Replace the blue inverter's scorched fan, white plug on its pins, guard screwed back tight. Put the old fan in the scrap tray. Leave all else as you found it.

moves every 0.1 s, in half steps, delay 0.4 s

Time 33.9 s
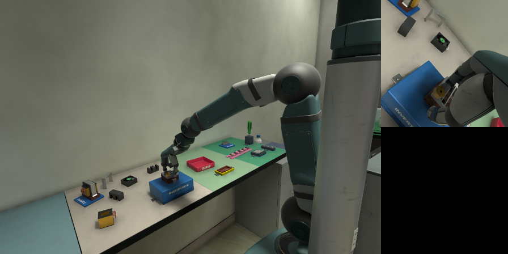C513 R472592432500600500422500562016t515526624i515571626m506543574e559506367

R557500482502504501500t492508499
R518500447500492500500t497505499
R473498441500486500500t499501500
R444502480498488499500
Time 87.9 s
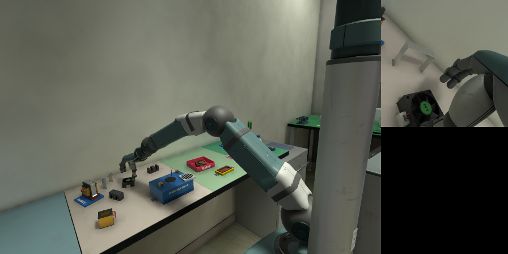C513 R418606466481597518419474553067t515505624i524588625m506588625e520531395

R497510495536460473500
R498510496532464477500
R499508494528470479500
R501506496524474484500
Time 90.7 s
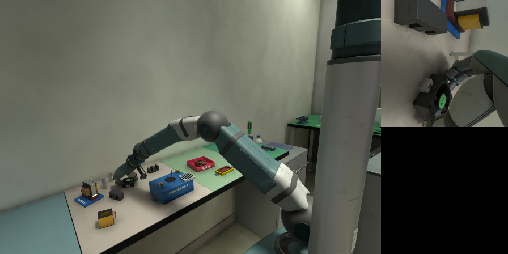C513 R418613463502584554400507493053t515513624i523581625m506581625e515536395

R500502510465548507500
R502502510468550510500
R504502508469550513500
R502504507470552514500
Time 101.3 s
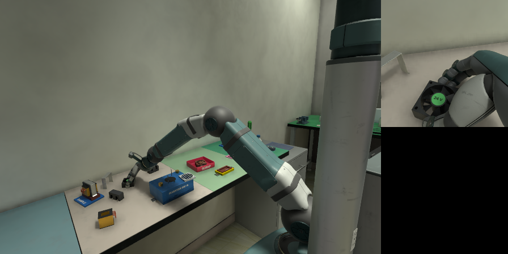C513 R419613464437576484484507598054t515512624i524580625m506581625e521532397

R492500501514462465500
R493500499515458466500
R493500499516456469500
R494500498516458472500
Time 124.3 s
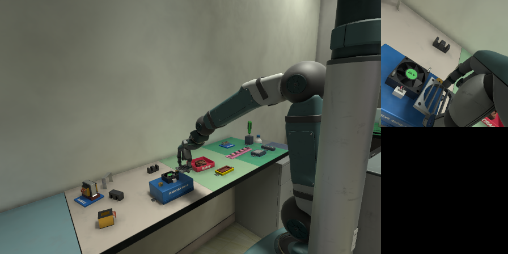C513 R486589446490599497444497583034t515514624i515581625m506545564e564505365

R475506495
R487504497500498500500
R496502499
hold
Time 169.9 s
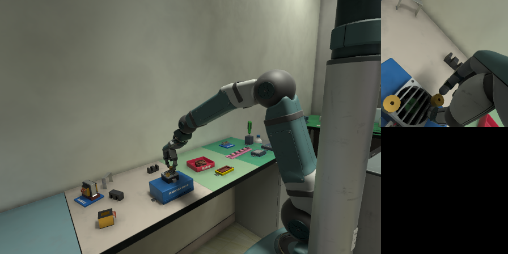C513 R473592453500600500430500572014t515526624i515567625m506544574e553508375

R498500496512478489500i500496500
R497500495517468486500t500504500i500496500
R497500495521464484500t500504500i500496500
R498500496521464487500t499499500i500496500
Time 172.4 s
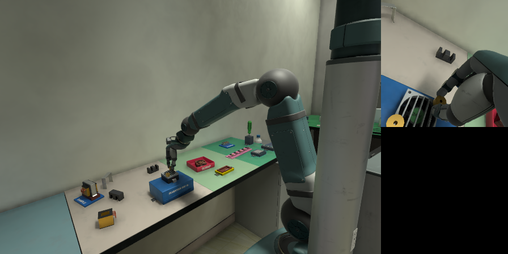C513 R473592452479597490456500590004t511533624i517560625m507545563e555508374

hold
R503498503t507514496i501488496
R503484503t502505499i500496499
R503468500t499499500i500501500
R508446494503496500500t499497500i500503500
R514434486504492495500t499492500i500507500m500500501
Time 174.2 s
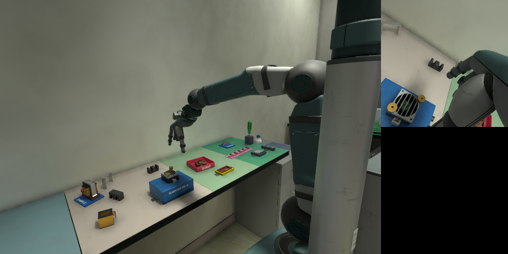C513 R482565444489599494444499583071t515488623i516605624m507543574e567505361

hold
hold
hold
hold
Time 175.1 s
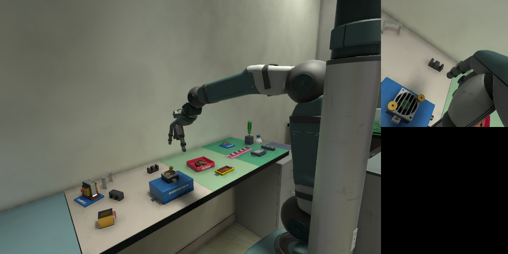C513 R482565444489599493444499583071t515488623i516605624m507544575e567505361

done
